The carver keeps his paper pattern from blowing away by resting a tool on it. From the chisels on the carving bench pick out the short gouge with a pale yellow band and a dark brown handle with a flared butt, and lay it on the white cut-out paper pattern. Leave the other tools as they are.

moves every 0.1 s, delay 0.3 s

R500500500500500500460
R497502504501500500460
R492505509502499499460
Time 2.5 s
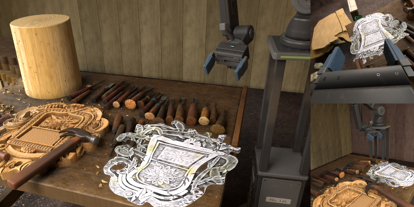C528 R547593478448542426419503559094

R484510518505498498460
R476515526507498498460
R471519533509497497460
R468522537510497496462
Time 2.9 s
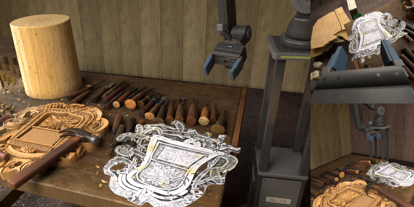C528 R544595480449544427419502558075

R466522539510497496500
R466522539510497497500
R467522538510497497500
R467522539511497497500
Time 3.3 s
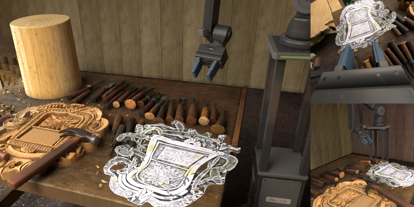C528 R532603495454556431416499555039

R466522539511497496500
R466522539510497496500
R466522539510497497500
R467522539511497497500
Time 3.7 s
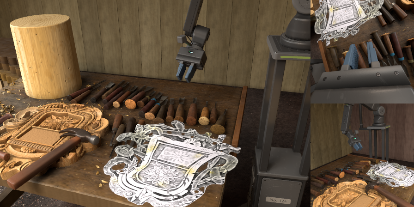C528 R518612511460568438413495550024

R467522539511497497500
R466522539510497496500
R468521537510497496500
R471519534509497497500
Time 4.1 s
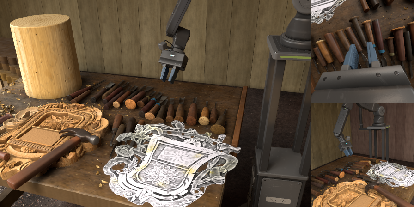C528 R504622528467578447411493545024

R477515527508498498500
R484511519505499499500
R491507511503499499500
hold
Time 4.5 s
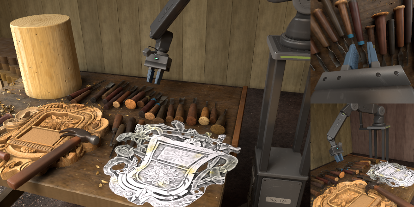C528 R491630544473586456409492540024

hold
R500501499
R498506498
R495513495
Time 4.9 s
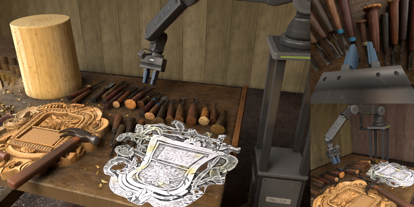C528 R487632548475588460408492539024

R493521492
R492525490
R493523490
R495518492
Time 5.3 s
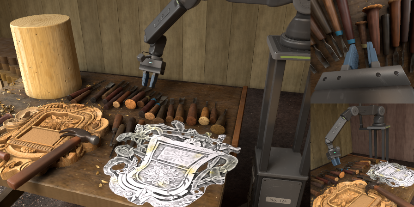C528 R486636546475588460408492538024

R496513494
R497510495
R498509496
R498508496
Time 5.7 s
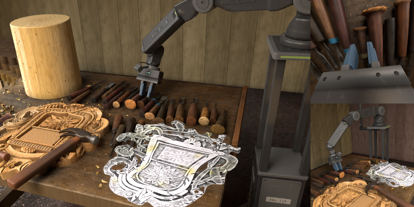C528 R483645543475588460408492538024

R498505498
hold
R500500500
R500499500500499500494
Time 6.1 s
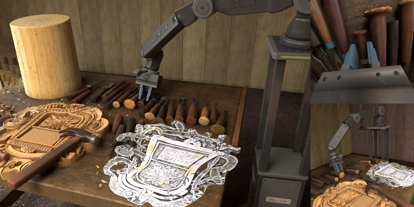C528 R482648541475588460408492538024

hold
hold
hold
R500500500500501500494
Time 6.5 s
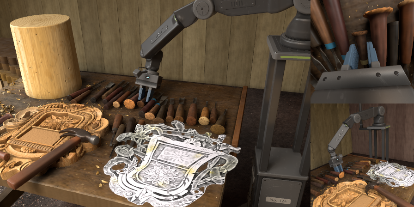C528 R482648541475588459408492538024

hold
hold
hold
R500495500
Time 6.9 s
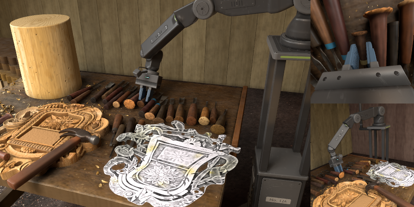C528 R482648541475588460408492538020

R501489500
R500481500
R500475499
R501469495
R502468491
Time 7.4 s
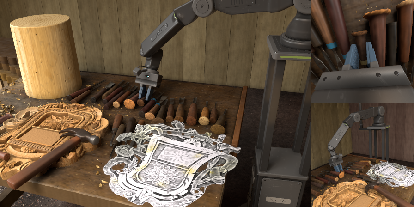C528 R482646541475588460408491538020

R502474490500499500500
R502483491
R501492495
hold
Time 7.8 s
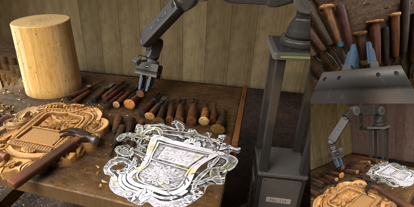C528 R483634539475588460408491539020

hold
R500500500
hold
R501498496
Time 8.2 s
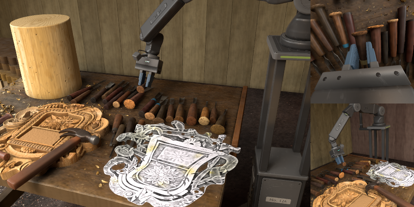C528 R483630536475588459408491538020

R502496488500501500500
R504493476
R506490464500501500500
R508490455500502500500
R509492449500502500500
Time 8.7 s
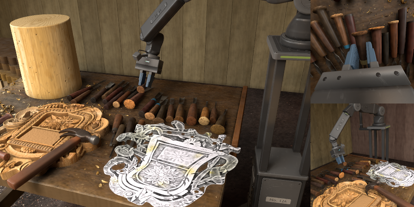C528 R483629534475588460408491538020

R510495445500503500500
R510498444500503500500
R510500444500503500500
R510500444499503500500
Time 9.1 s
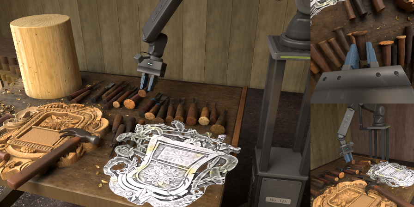C528 R486625516474588460409491541020

R510499445499503500500
R510500445500503500500
R509500444500503500500
R510500444500503500500
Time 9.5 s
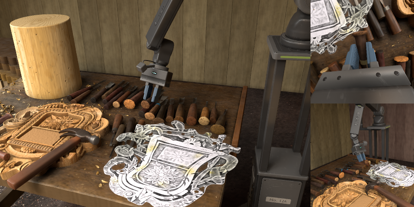C528 R490625492472588462411491545020

R510500445500503500500
R510500445499503500500
R509503445499503500500
R509508445
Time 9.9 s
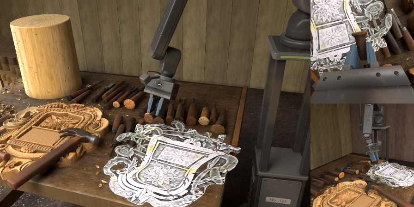C528 R494625469470588463413491549020

R509518450500501500500
R507530460500501500500
R505537473
R503538485
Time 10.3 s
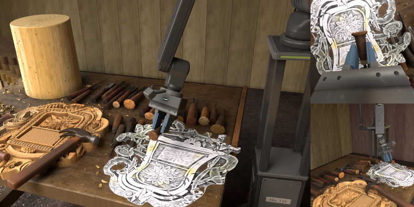C528 R498626445468588464415491553020

R501531494
R500521498
R499513500
R500510501
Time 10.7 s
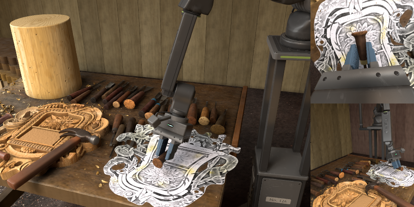C528 R501641432468588465416491553020

R500507501
hold
hold
hold
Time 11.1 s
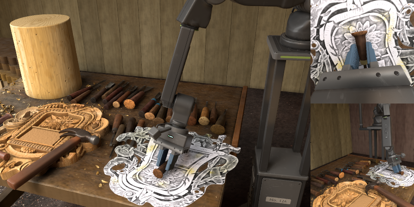C528 R501648432468588465416491553020

hold
hold
R500500500500501500514
hold
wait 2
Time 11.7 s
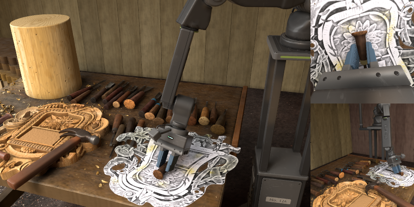C528 R501648432468588465416491553020

hold
hold
R501498500500500500540
R501491500500500500540
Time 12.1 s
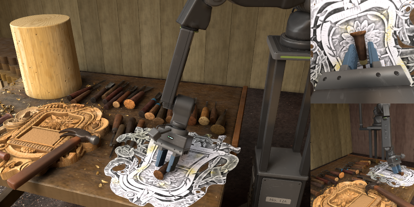C528 R501648432468588465416491554032

R501480501500500500540
R503467504500500500540
R505458506500499500533
R507453508
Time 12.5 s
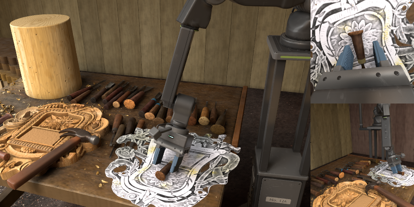C528 R501647432468588465416491554052

R508453509
R509455510
R508460509
R506469507
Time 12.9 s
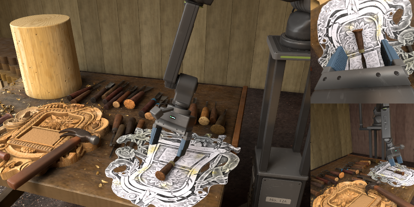C528 R503630434468588464416491553085

R504481504
R502491501
hold
hold
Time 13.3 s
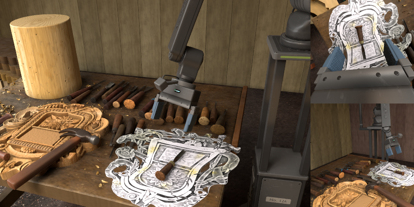C528 R506613438468588464416491553094

hold
hold
hold
hold
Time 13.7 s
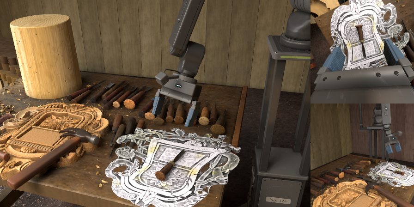C528 R507611438468588465416491553094

hold
hold
hold
hold
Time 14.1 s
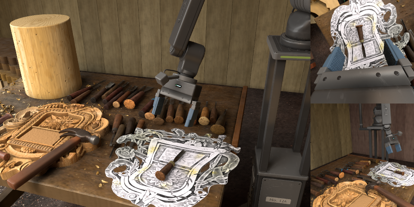C528 R507611438468588465416491553094

hold
hold
hold
hold
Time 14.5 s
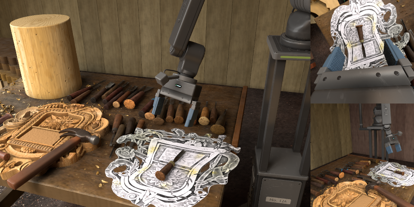C528 R506611438468588465416491553094

done
